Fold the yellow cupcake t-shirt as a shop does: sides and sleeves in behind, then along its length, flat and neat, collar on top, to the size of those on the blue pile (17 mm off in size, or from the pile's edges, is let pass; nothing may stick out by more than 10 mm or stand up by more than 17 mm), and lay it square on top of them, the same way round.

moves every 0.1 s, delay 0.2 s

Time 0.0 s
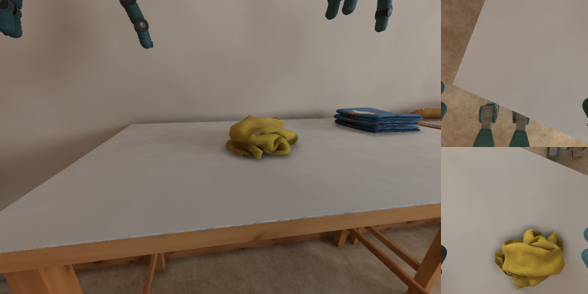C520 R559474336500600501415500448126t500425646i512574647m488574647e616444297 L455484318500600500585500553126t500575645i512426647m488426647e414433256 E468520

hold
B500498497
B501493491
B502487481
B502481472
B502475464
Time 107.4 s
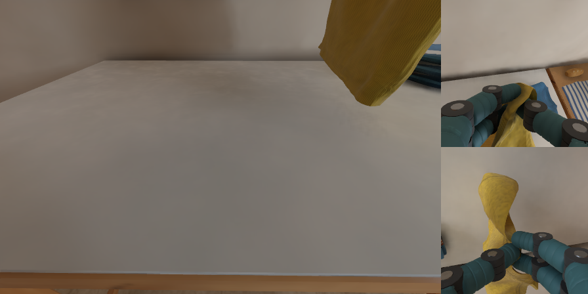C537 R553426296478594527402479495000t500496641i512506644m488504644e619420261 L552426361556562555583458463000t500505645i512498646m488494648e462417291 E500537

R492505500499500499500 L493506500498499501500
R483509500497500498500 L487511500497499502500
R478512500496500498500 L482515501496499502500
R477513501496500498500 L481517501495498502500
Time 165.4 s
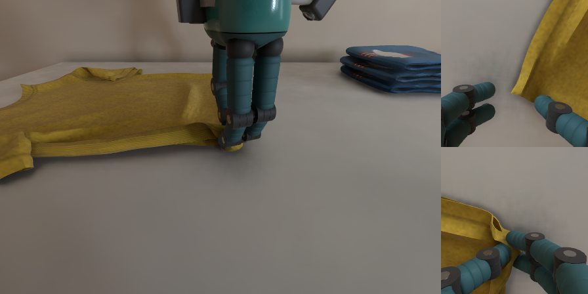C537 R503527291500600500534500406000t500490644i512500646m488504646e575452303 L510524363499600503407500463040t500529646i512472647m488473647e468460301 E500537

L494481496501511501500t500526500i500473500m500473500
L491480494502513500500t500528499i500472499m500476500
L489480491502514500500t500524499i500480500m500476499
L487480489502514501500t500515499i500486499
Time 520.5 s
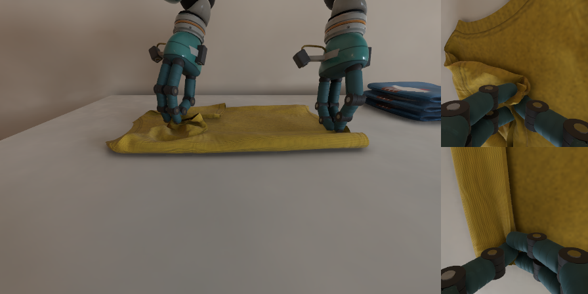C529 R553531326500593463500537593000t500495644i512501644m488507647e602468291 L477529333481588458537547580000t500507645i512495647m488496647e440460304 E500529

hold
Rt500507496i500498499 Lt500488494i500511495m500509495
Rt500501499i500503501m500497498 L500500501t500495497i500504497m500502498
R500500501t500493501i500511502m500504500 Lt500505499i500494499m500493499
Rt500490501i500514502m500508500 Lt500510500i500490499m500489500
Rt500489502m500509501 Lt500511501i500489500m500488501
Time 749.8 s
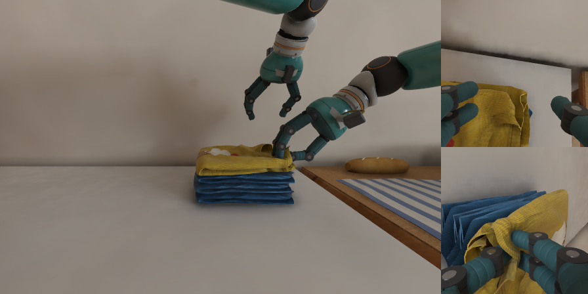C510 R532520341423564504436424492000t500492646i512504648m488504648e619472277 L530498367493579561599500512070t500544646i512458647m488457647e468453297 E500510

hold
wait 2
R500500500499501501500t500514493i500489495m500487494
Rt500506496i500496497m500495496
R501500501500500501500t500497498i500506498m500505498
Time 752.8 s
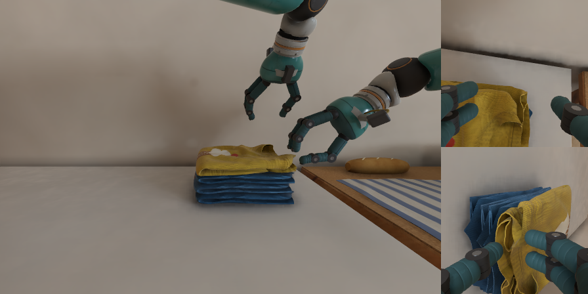C510 R543519342423563504437423493020t500480645i512518646m488518646e622472273 L530499367493579561599500512070t500544646i512458647m488457647e468453297 E500510

hold
hold
R500497505501500499500t500497500i500503500m500503500 L499500496497500497500t500492500i500508500m500508500
R500494510 L497500492494501494500t500488500i500512500m500512500
R499492514501500499500 L496501490493502491500t500488500i500512500m500512500
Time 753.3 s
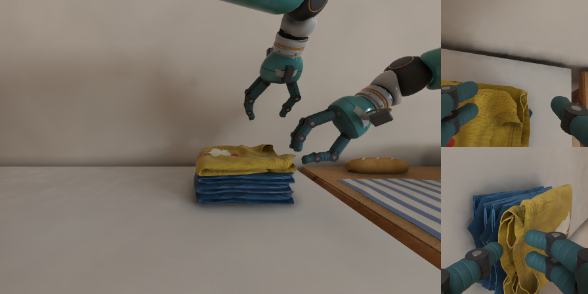C510 R544519343423563504437423493020t500480645i512518646m488518646e622472273 L530499367493579561599500512070t500544646i512458647m488457647e468453297 E500510

R499492516e491496510 L497502488492502490500i500507500
R499492517500500498500 L497502486490502489500t500495499i500504499m500504499
R499493518501501498500t500498500i500502500m500502500 L498503485489503487500t500497500i500504500m500503500
R498494520501501498500 L498504485489503486500t500495500i500505500m500505500
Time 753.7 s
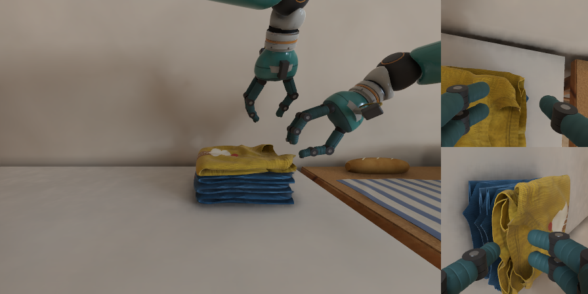C510 R544516348424564505436424492026t500478645i512521646m488521646e619471277 L529499363504585553599489510046t500532646i512469647m488469647e460453300 E500510

R498497521 L498506484489503486500i500505500
R497498522501500499500i500501500 L499507483490504486500t500495500i500505500m500505500
R497500522501501498500 L501509483490505486500t500495500i500505500m500505500
R495500521 L504511484491505486500t500495500i500505500m500505500
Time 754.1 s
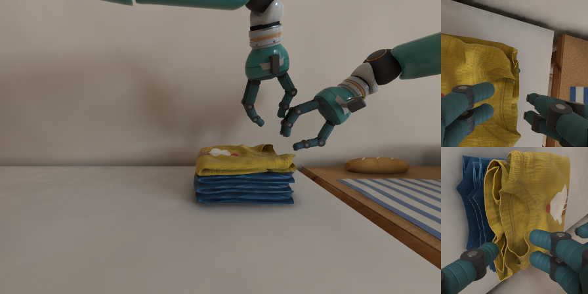C510 R543514357425566506433426492029t500476645i512522646m488522646e613471283 L529501356524589538595471509037t500527645i512474647m488473647e448457303 E500510

R494500520501500499500 L506512484492505486500t500495500i500505500m500505500
R494500518501500499500 L506513485493505487500t500495500i500505500m500505500
R494499517501501499500e482497511 L507513487493504488500t500495500i500505500m500505500
R495500515501501499500 L507513488494504489500t500495500i500505500m500505500
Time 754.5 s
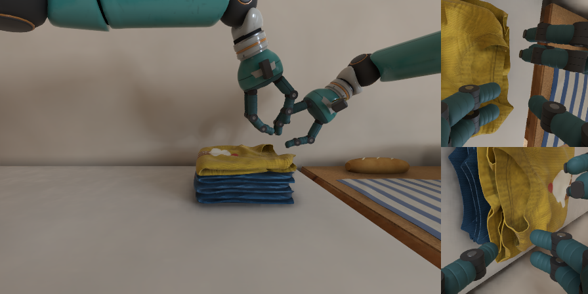C510 R541514366427568507432427491030t500476645i512523646m488522646e604472289 L531505348545586524588452508025t500521645i512479647m488479647e438466304 E500510

R496500512 L506511490495503491500t500495500i500505500m500505500
R497501507 L503507494497502495500t500495500i500505500m500505500
L502502498t500495500i500505500m500505500
Lt500495500i500505500m500505500
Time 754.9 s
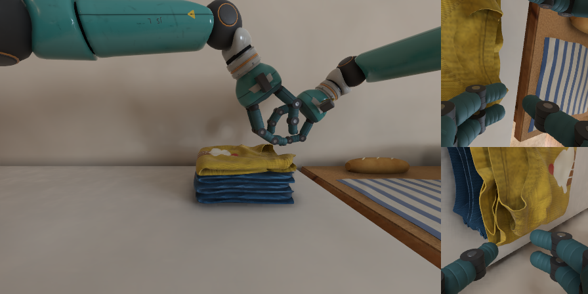C510 R539514372428568508431428491030t500476645i512523646m488522646e597472294 L534510342559579514579440508014t500515645i512485647m488484647e433475303 E500510

Lt500495500i500505500m500505500
Lt500495500i500505500m500505500
L500504500t500496500i500505500m500505500
L501508498t500498499i500502499m500502499
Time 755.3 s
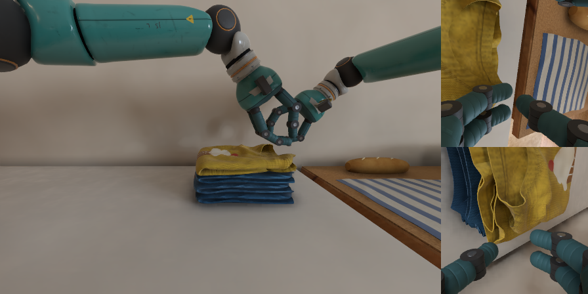C510 R539513373428569508431428491030t500476645i512523646m488522646e596472295 L535511342560579513579439508002t500509645i512491647m488490647e433476303 E500510

L502511497t500492496i500507497m500507497
L502511498t500486493i500511495m500511495
L501513499t500484492i500513494m500512494
L501514499t500492496i500507497m500507497
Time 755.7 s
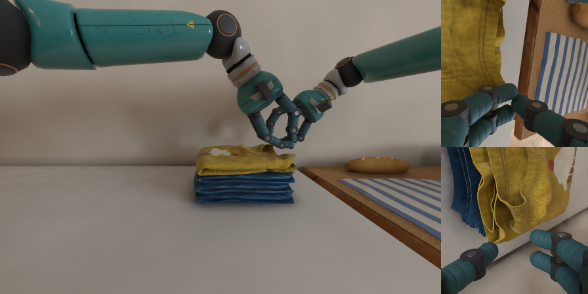C510 R539514373428569508431428491030t500476645i512523646m488522646e596472295 L535514341560579513579439508000t500505645i512495646m488494646e433478303 E500510

L500514499t500499500i500501500m500501500
L500512500t500498499i500502499
L500510500t500491496i500507497m500507497
L500509500t500486492i500512494m500511494
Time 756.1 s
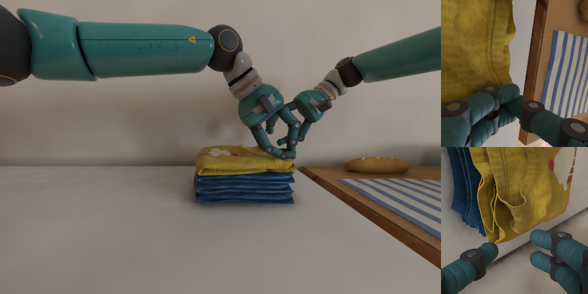C510 R539514373428569508431428491030t500476645i512523646m488522646e596472294 L535520341560579513579439508000t500503644i512496646m488496645e433481303 E500510

hold
L500502500m500511495
hold
hold
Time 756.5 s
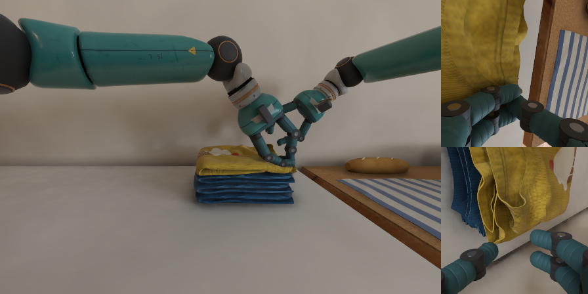C510 R539514373428569508431428491030t500476645i512523646m488522646e596472294 L535523341560579513579439508000t500502643i512497645m488497645e433483303 E500510

L500501500
L500503500m500510495
L500504500
hold
L501503500
L501504500
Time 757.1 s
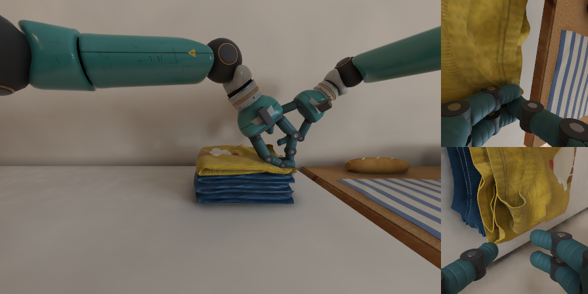C510 R539514373428569508431428491030t500476645i512523646m488522646e596472295 L535524341560579513579439508000t500502643i512498645m488497645e433483303 E500510

L500504500
L500504500
Li500510495
L501505500
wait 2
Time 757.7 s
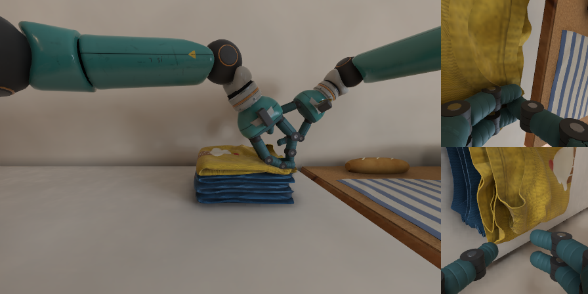C510 R539513373428569508431428491030t500476645i512523646m488522646e596472295 L535524341560579513579439508000t500502643i512498645m488498645e433484303 E500510

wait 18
R497500502
R493501503
R490501504499499500500 L500504500
R489501504
R489502504499499500500
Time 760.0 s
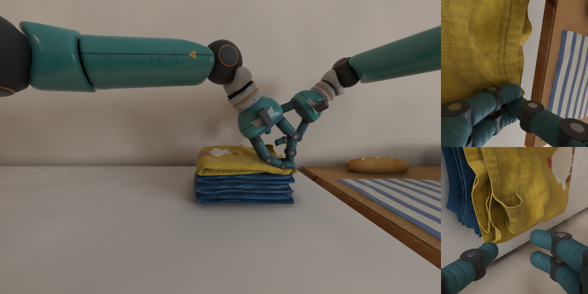C510 R537514374428569508431428491030t500476645i512523646m488522646e595472295 L535524341560579513579439508000t500502643i512498645m488498645e433484303 E500510

R490504503498499500500
R491505503
R492505502
R494507501
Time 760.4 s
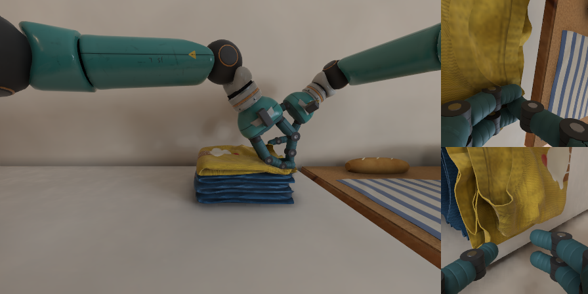C510 R532515375428569505431428491030t500476645i512523646m488522646e589473298 L535524341560579513579439508000t500502643i512498645m488498645e433484303 E500510

R495510501
R497510501
R498509501
hold
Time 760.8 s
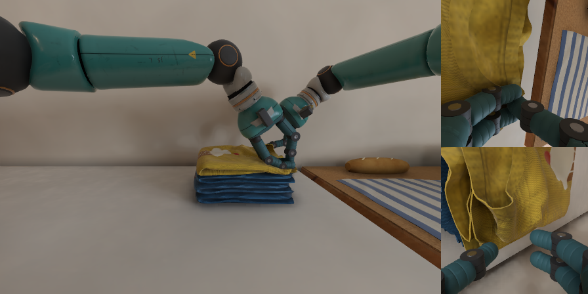C510 R529518375428569505431428491030t500476645i512523646m488522646e586475299 L535524341560579513579439508000t500502643i512498645m488498645e433484303 E500510

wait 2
R500501500
hold
R500502501
R500503501
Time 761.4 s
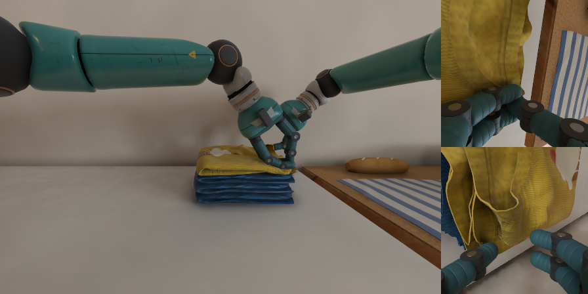C510 R529520375428569505431428491030t500476645i512523646m488522646e586476299 L535524341560579513579439508000t500502643i512498645m488498645e433484303 E500510

R500504500
R500505500
R501505500
R500505500t500499501
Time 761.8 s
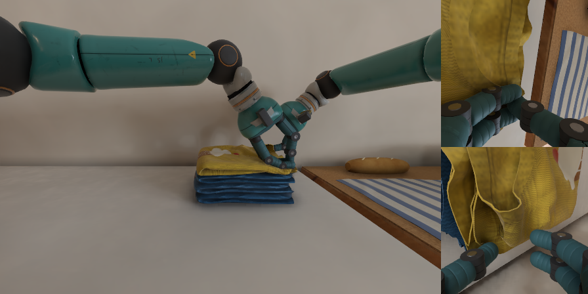C510 R529521375428569505431428491030t500476645i512523646m488522646e585477299 L535524341560579513579439508000t500502643i512498645m488498645e433484303 E500510

R500504500
R500504500
hold
R499504500t500495501
R499504500t500494502
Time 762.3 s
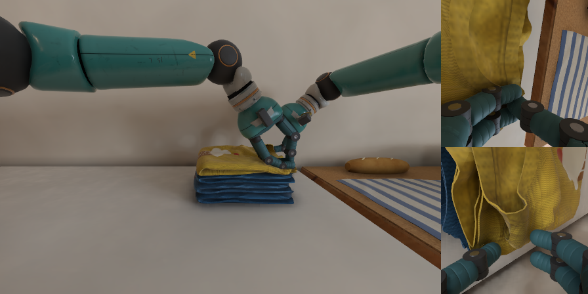C510 R529522376428569506431428491027t500479645i512523646m488522646e585477299 L535524341560579513579439508000t500502643i512498645m488498645e433484303 E500510

hold
Rt500493502
R499505500
Rt500492502
Rt500491502
R500501501
R500500500t500490502
Rt500491502
R501500499t500492502
R501498499t500496501
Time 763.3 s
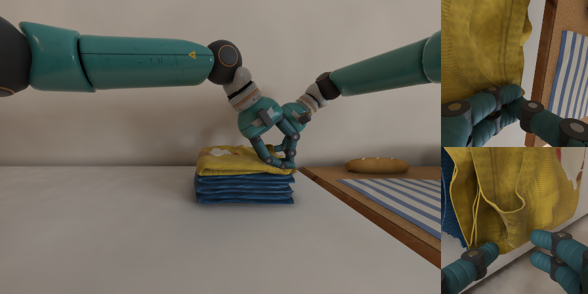C510 R529521376428569505431428491029t500476645i512523646m488522646e585477299 L535524341560579513579439508000t500502643i512498645m488498645e433484303 E500510

R501497499t500498501
R501497498
R500498496t500501500
R500499493t500502499
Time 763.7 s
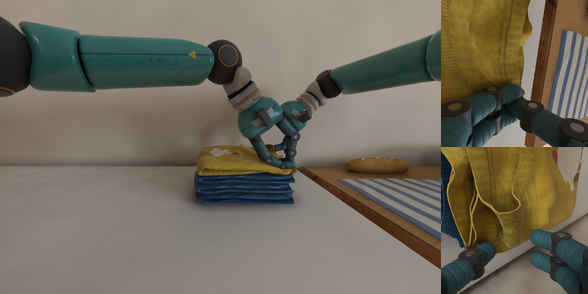C510 R529520375428569505431428491032t500473646i512523646m488522646e586476299 L535524341560579513579439508000t500502643i512498645m488498645e433484303 E500510

R499499493t500503499
R500500494
R498501495
R496500497
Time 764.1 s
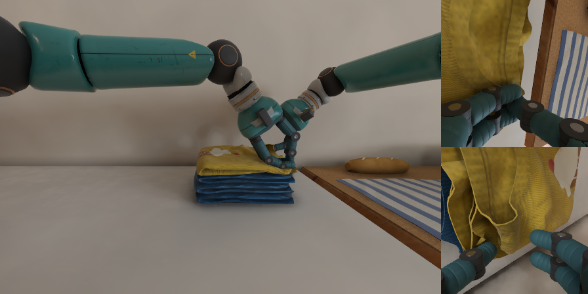C510 R529519372428569505431428491031t500475646i512523646m488522646e591476297 L535524341560579513579439508000t500502643i512498645m488498645e433484303 E500510

R495500499
R495501500
hold
hold
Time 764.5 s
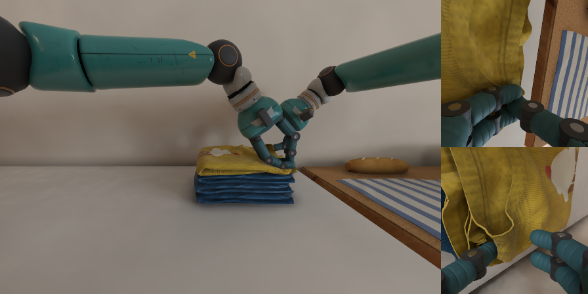C510 R527519371428569505431428491030t500476646i512523646m488522646e592476296 L535524341560579513579439508000t500502643i512498645m488498645e433484303 E500510

hold
hold
hold
R500501501
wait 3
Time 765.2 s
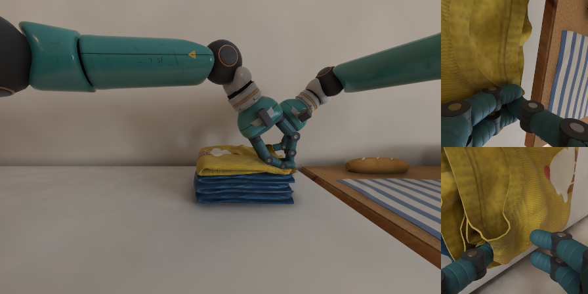C510 R527519371428569505431428491030t500476646i512523646m488522646e592476296 L535524341560579513579439508000t500502643i512498645m488498645e433484303 E500510

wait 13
R501501501t500503500i500497500m500498500
Rt500503499i500498500
R502502500t500503500i500497500m500498500
R502502500i500499500
R502502501t500505499i500496499m500497499
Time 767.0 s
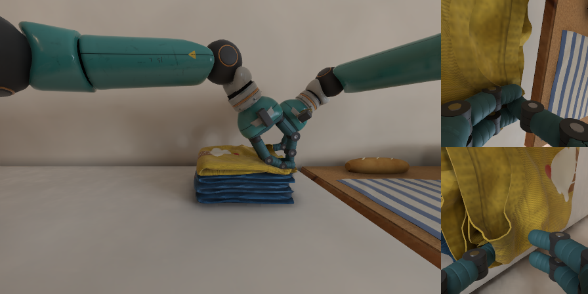C510 R527520371428569505431428491026t500478645i512521646m488521646e592476296 L535524341560579513579439508000t500502643i512498645m488498645e433484303 E500510

R502502501t500504500i500495500m500496500
R503502501t500504500
R503502501t500503501i500496501m500493501
R503502500t500504500i500496500m500496500
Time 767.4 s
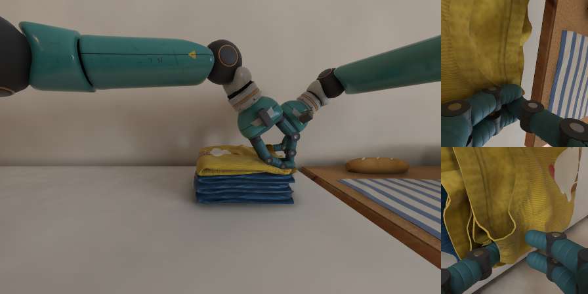C510 R528520371428569505431428491018t500482645i512517646m488518646e592477296 L535524341560579513579439508000t500502643i512498645m488498645e433484303 E500510

R502502500t500504500i500495500m500496500
R502502501t500505500i500495500m500495500
R502502501t500504500i500495500
R502502500t500505500i500495500m500495500
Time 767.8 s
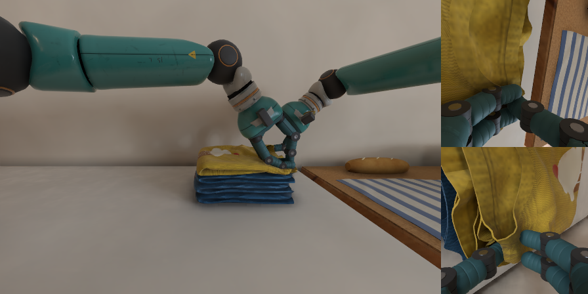C510 R529521371428569505431428491009t500487645i512512647m488513646e592477296 L535524341560579513579439508000t500502643i512498645m488498645e433484303 E500510

Rt500505500i500495500m500495500
R501501501t500505500i500495500m500495500
Rt500505500i500495500m500495500
Rt500506500i500494500m500494500
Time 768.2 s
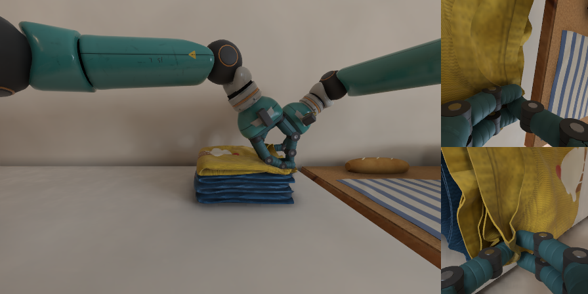C510 R530522371428569505431428491000t500492646i512507647m488508647e592477296 L535524341560579513579439508000t500502643i512498645m488498645e433484303 E500510

Rt500502499i500494499m500493499
Rt500506497i500494497m500494497
Rt500512494i500490495m500490495
Rt500517492i500488494m500487494
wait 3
R500498501
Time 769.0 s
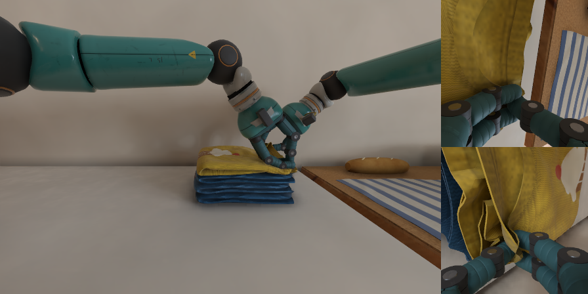C510 R530522371428569505431428491000t500493646i512505648m488506648e592477296 L535524341560579513579439508000t500502643i512498645m488498645e433484303 E500510

R500496501
R501496501
R501497502
R501499503500500501500
R501500503499500502500
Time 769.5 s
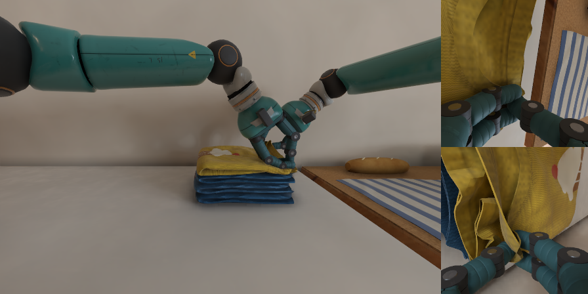C510 R530520372428569505431428491000t500493646i512505648m488506648e592477296 L535524341560579513579439508000t500502643i512498645m488498645e433484303 E500510

R502501503499500502500
R502501503500499503500
R502501503500500503500
R502500504499500502500
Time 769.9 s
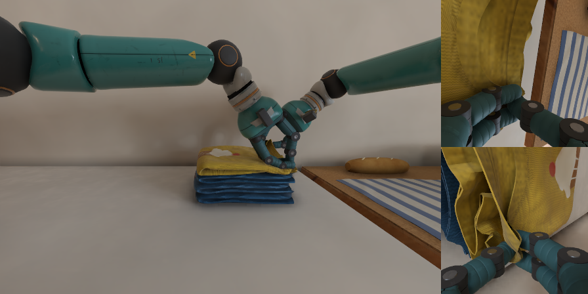C510 R530520373426567505433427492000t500493646i512504648m488506648e590477297 L535524341560579513579439508000t500502643i512498645m488498645e433484303 E500510

R503500504500500502500
R501500504
hold
R500500501
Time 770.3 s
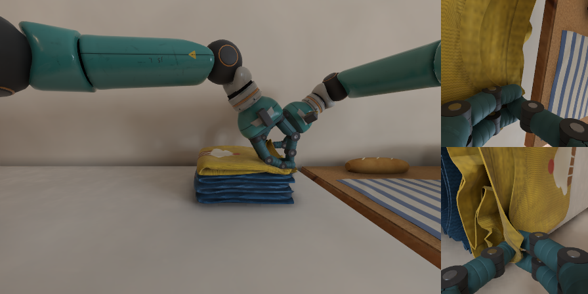C510 R531520374424564504436424492000t500493646i512505648m488506648e588479298 L535524341560579513579439508000t500502643i512498645m488498645e433484303 E500510

hold
hold
R501500501499500501500t500515493i500489495m500488494
Rt500507496i500496497m500495497
R500501500500500501500t500496498i500506498m500504498
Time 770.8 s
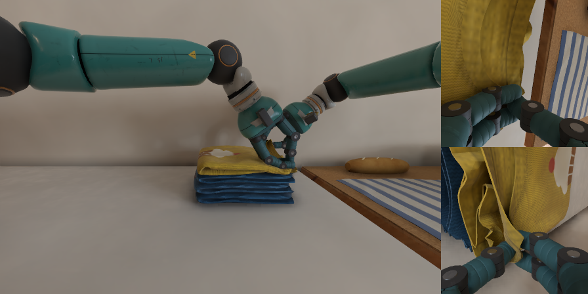C510 R531520374423564504436424492000t500493646i512505648m488506648e588479298 L535524341560579513579439508000t500502643i512498645m488498645e433484303 E500510

R500501500500500502500t500491499i500510499m500508499
R501502500t500490500i500511500m500509499
R501501500500500501500m500507500
R500501500500500501500t500498500i500503500m500503500
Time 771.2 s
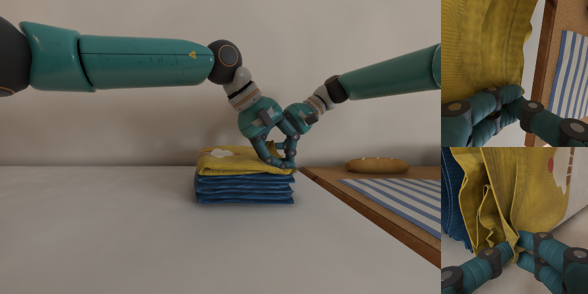C510 R531520374422562504437422492002t500490645i512509646m488509646e587480298 L535524341560579513579439508000t500502643i512498645m488498645e433484303 E500510

hold
R500501500499500501500
hold
R500501500500500500500
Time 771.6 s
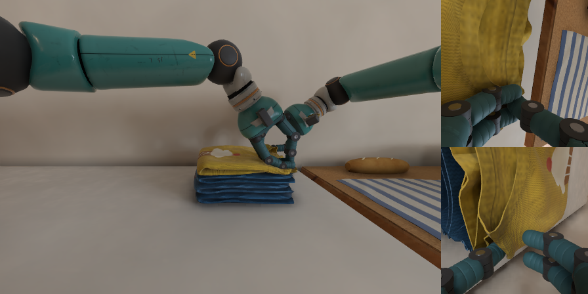C510 R531520374421561504439421492015t500483645i512515646m488515646e588480298 L535524341560579513579439508000t500502643i512498645m488498645e433484303 E500510

R500501500
hold
R501501501t500499500i500501500
R503501501
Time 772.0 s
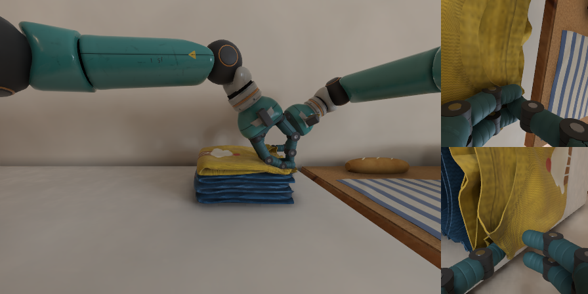C510 R531520374421561504439421493015t500484645i512515646m488515646e588480298 L535524341560579513579439508000t500502643i512498645m488498645e433484303 E500510

R505501501
R507501501
R508501501t500499500i500501500m500502500
R508500501
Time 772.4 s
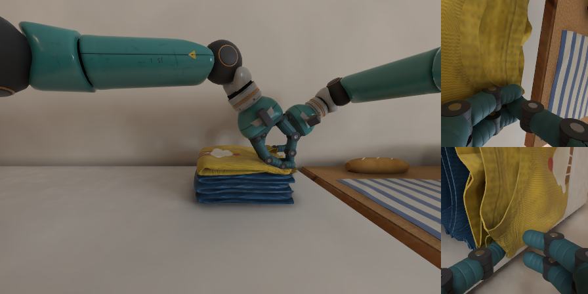C510 R533521374421561504439421493016t500483645i512516646m488515646e587481298 L535524341560579513579439508000t500502643i512498645m488498645e433484303 E500510

R508500501m500501500
R510500502
R511500502500500499500
R510500502501500498500
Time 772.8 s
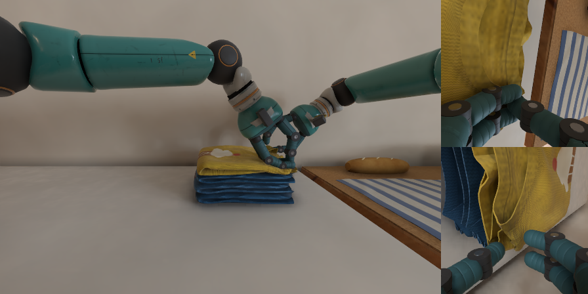C510 R536521375421561504439421493018t500482645i512517646m488517646e587481298 L535524341560579513579439508000t500502643i512498645m488498645e433484303 E500510

R511499502501500498500t500497500i500503500m500503500
R511498502500500498500
R510498501500500498500
R510498500501500497500
